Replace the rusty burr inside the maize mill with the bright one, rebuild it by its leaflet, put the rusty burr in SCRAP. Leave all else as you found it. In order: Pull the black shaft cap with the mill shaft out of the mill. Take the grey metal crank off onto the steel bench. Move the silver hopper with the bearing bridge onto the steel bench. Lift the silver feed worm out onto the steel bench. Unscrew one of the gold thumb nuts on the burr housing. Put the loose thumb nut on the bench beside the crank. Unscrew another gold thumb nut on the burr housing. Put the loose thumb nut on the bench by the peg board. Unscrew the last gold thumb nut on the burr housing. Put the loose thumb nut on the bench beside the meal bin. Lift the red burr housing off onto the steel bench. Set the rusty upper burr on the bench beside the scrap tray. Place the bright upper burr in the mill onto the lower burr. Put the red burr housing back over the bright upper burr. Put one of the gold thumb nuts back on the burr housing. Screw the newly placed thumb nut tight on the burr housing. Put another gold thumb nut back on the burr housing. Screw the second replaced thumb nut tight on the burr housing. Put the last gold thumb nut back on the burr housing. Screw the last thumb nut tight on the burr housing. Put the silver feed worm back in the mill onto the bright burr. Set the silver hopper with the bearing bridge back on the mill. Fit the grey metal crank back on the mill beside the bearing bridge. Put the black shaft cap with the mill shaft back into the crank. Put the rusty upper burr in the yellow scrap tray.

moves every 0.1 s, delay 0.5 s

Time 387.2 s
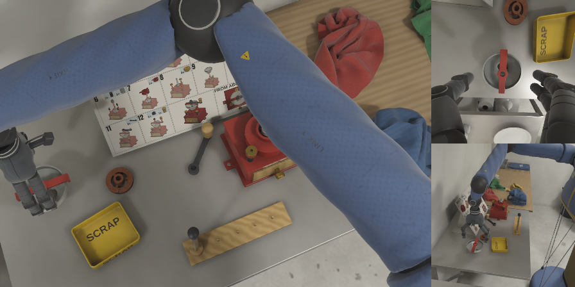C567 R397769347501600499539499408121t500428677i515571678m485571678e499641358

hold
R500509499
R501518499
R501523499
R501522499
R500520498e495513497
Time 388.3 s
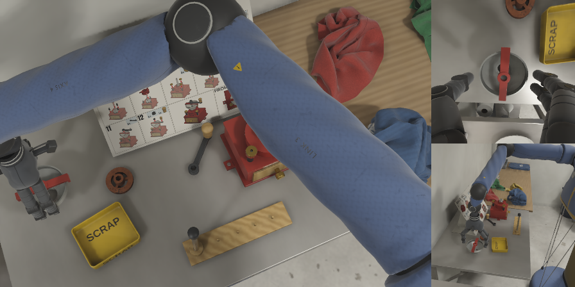C567 R397779347500600500539500408121t500428677i515571678m485571678e496648357

Ri500496500
Ri500496500m500496500
Rt500502500i500496500m500495500
Ri500496500
Rt500502500i500496500m500495500
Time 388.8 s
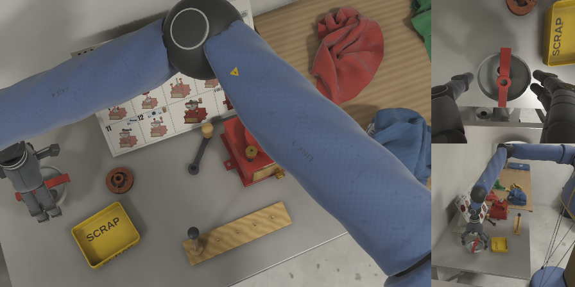C567 R397783347500600500539500408120t500428677i515571678m485571678e495650357

Rt500503500i500495500m500495500
Rt500503500i500495500m500495500
Rt500499500i500499500m500499500
Rt500508500i500494500m500494500
Rt500517500i500488500m500487500
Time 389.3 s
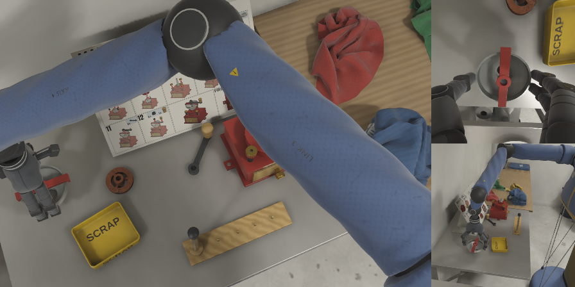C567 R397783347500600500539500408109t500433677i515564678m485564678e495650357

Rt500524499i500482500m500482500
Rt500523500m500482500
Rt500525499i500480500m500479500
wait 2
R501488499
R504477500
R514471502
R527472505
R538472508
R545472510
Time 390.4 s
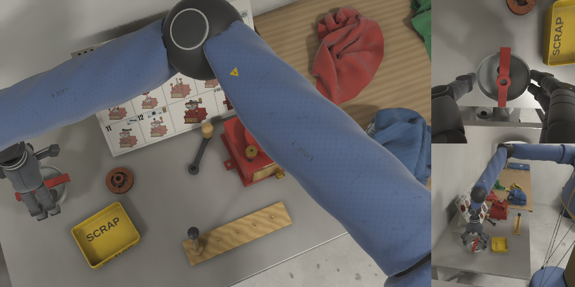C567 R397783347500600500539500408103t500436677i515561678m485561678e495650357

R548471510e542477524
R549471510e543478522
R548473510e544479520
R549477510e544483518
R550479510e545485517
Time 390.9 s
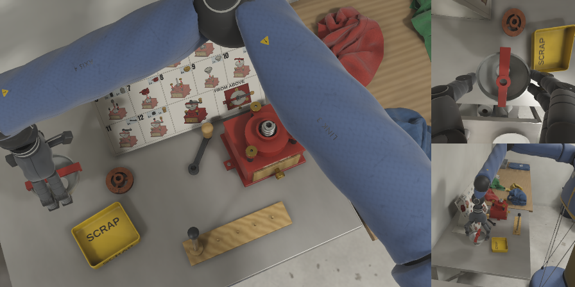C567 R409769350499600501539501408103t500435677i515561678m485561678e506641364

R551481511499499499500e547487516
R552483511e548488514
R553486511e551490513
R553485511e551491511
R553485511e552491509
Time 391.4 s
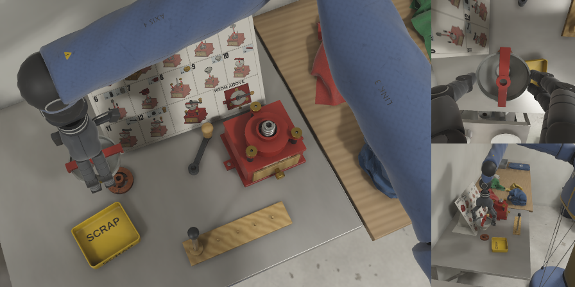C567 R435756356499600501539501408103t500435677i515561678m485561678e531629376

R552485511e551490506
R552486511
R553485511
R553485511
R553485511e555494498
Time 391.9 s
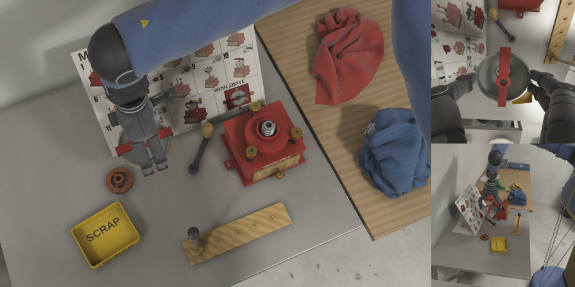C567 R462748362499600500540501408103t500435677i515561678m485561678e558621384

R552485511e554494495
R552486511e555495493
R552488511
R551489511
R549492510
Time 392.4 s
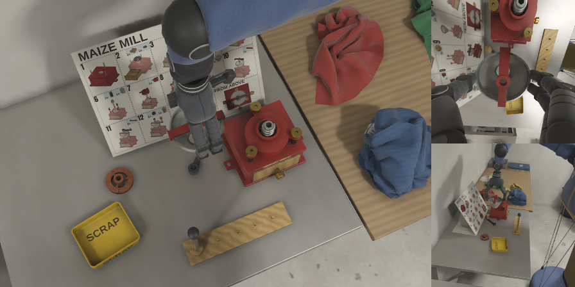C567 R493741369499600500540501408103t500435677i515561678m485561678e594616385

R538498507e539505491
R525505505
R511513502
R504517500
R501512499
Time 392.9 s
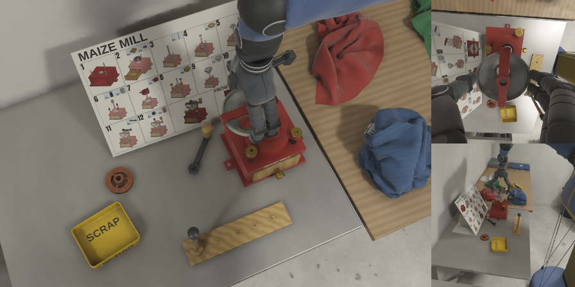C567 R518736375499600500540500408103t500435677i515561678m485561678e618615382

R500503499
hold
hold
hold
hold
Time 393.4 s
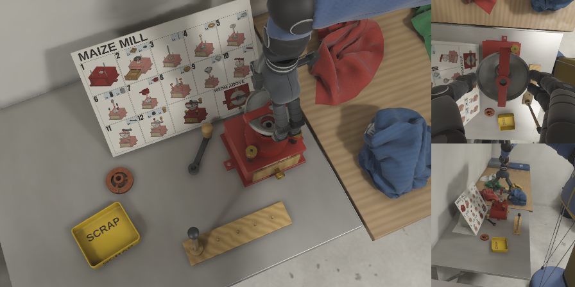C567 R528742377499600499540500408103t500435677i515561678m485561678e629619380

hold
hold
hold
hold
R500498498
R499500498500499500500
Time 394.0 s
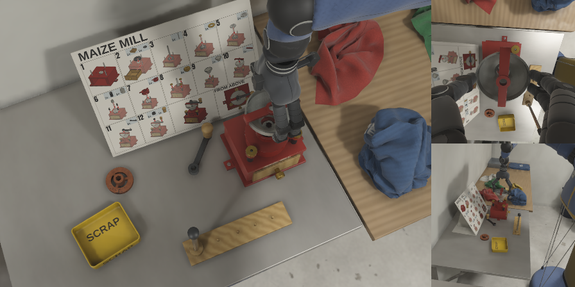C567 R528743377499600500540500408103t500435677i515561678m485561678e629620380

R499502498
R500503498
R500503498
R500503498
R499503499
R499503499
R499503499
R500502498
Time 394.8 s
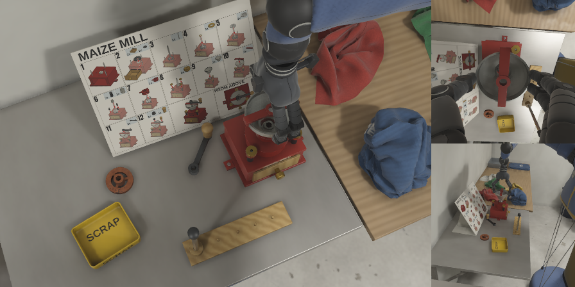C567 R528745377500600500541500409103t500435677i515561678m485561678e629621380

R500503498
R500503498e500501500
R499503499
R499503499
R500503498
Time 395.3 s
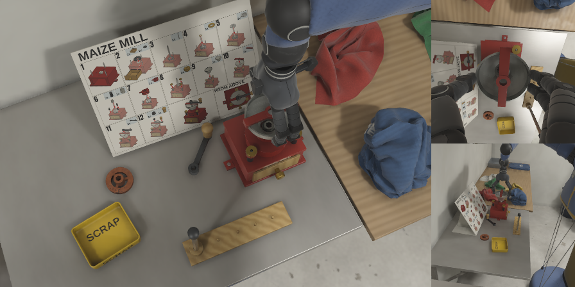C567 R528747377500600499541500409103t500435677i515561678m485561678e628623381

R500503498
R500502498
R500501498
R500498498
hold
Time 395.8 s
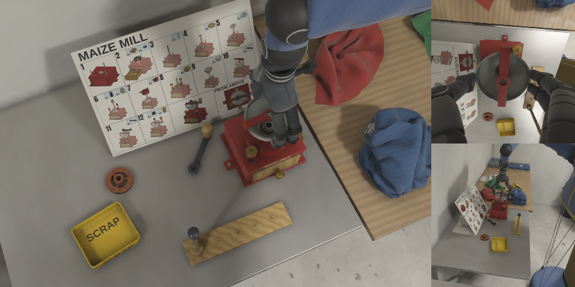C567 R528750377500600499541500409103t500435677i515561678m485561678e627623381

R499498499
hold
hold
hold
Rt500520500i500485500m500485500
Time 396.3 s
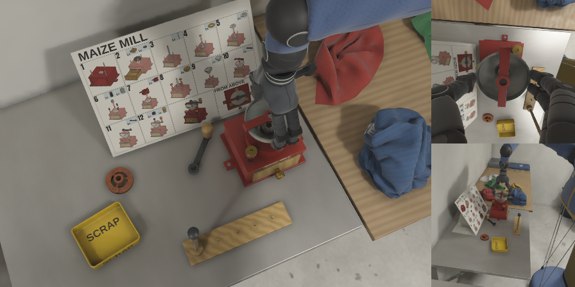C567 R528751377499600500541500409103t500435677i515561678m485561678e627624382

Rt500508500i500494500m500494500
Rt500499500i500501500m500501500
Rt500498500i500502500m500502500
Rt500497500i500503500m500503500
Rt500496500i500504500m500504500
R500499499t500492500i500509500m500509500
Rt500495500i500507500m500507500
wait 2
Rt500501500
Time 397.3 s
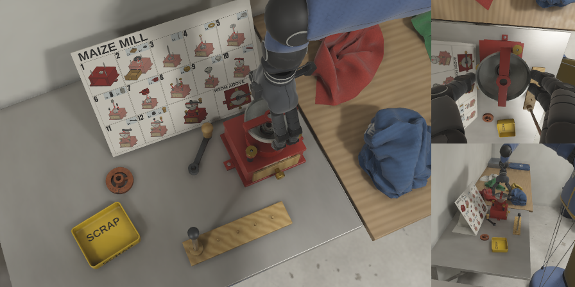C567 R528751377499600500541500409109t500432677i515564678m485564678e627624382

hold
R499497498
R499489498
R500480498
R500475498
R500476499
R499484499
hold
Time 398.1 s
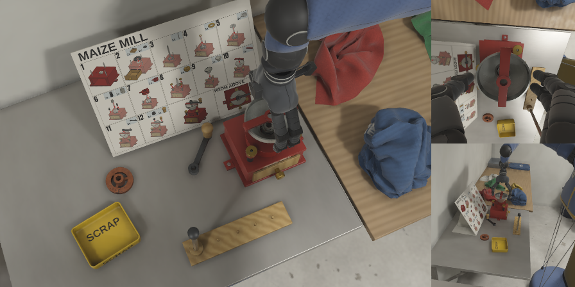C567 R528751377499600500541500409121t500428677i515571678m485571678e627624382

hold
hold
hold
hold
hold
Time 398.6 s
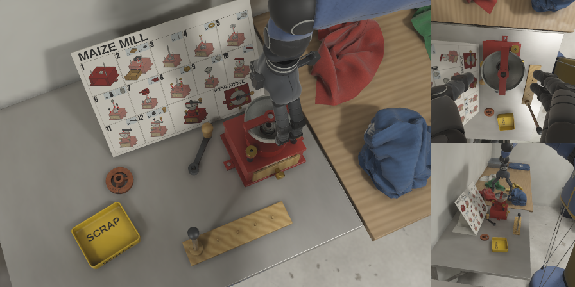C567 R528741377499600500541500409121t500428677i515571678m485571678e630620380

R498492498t500508500i500493500m500493500
R494486497500498500500t500512500i500488500m500488500e497491498
R483488494500492500500i500488500
R471495490500485500500t500507500i500488500m500488500
R458499488500480500500t500504500i500488500m500488500
R450499486501476500500t500504500i500488500m500488500e449493509
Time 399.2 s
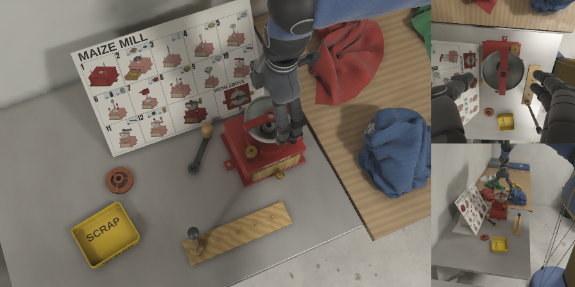C567 R528741377499600499541500409120t500428677i515571678m485571678e629620380

R448500485501474500500t500506500i500488500m500488500e445492507
R450503484500474500500t500508500i500488500m500488500e448495505
R455512485500476501500t500509500i500488500m500488500
R460522488500480501500t500511500i500488500m500488500
R469534491500485501500t500512500i500488500m500488500
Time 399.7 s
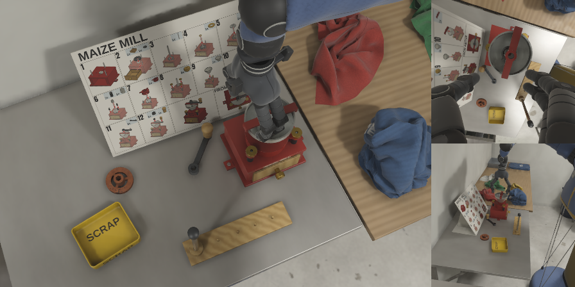C567 R514738374500600499561500421090t500441677i515553678m485553678e618616382

R477544493500489501500t500512500i500489500m500489500e467527507
R485547494501493501500t500512500i500495500m500495500
R490545495501495501500t500512500i500496500m500496500
R494541497t500502499m500497499
R498539498500499501500t500507498i500492498m500492498
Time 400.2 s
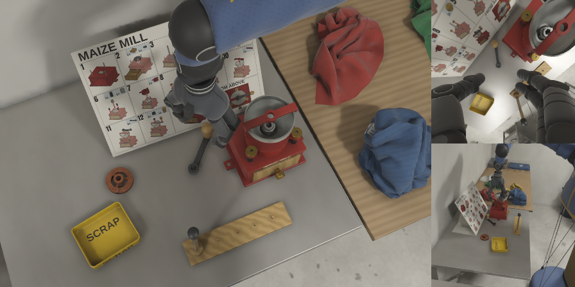C567 R490745367501600499588499453060t500453677i515536678m485536678e589614385

R500533498t500502500i500499500m500499500e495523504
R500526498t500510498i500495498m500495499
R499514499t500500501i500503501m500503501
Rt500502500i500499500m500499500
Rt500499501i500503501m500503501
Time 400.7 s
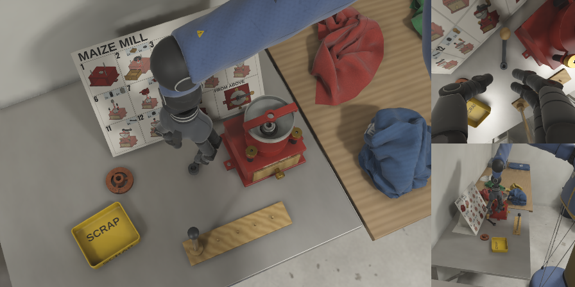C567 R483769365501600499593499463037t500467676i515527678m485527678e574629388

Rt500500501
hold
hold
Rm500501500
hold
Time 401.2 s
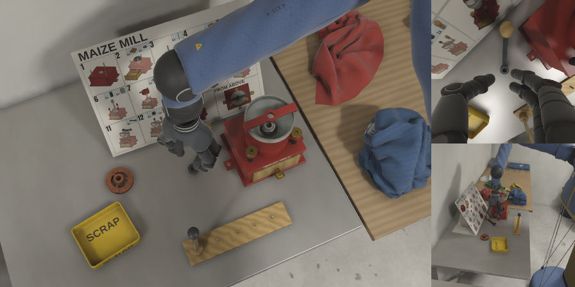C567 R483778365500600499593500463030t500472676i515524678m485524678e572636389

hold
R500508498501499500500
R501517497501498500500
R501522497
R500521498
R500520498
R500519498
R500518498e497513501
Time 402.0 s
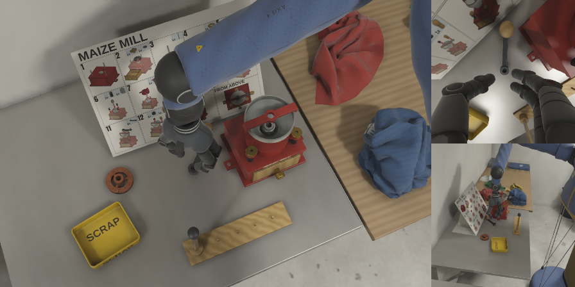C567 R483781365500600500593500464032t500472677i515526678m485526678e572637389

R500515499e495510500
R500509499
hold
hold
Rt500504500i500496500m500496500
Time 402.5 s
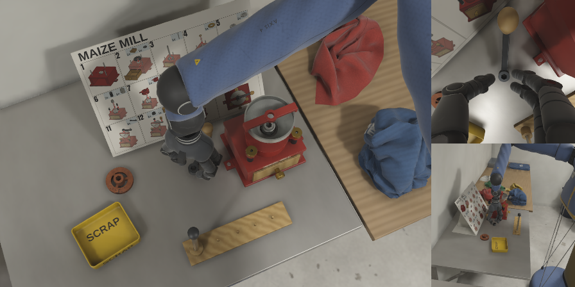C567 R483792365500600500594500465032t500472677i515526678m485526678e569645390

Rt500505500m500495500
Rt500505500i500495500
Rt500505500i500495500m500495500
Rt500505500i500496500m500495500
Rt500505500i500495500m500495500
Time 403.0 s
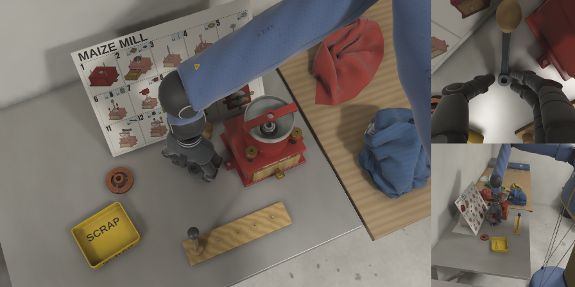C567 R484796365500600500594500465031t500472677i515526678m485526678e568648390

Rt500500499i500495500m500500499
Rt500502499i500499500m500498499
Rt500514494i500492496m500489496
R499499499t500526489i500483493m500480493
Rt500529486i500480491m500478491
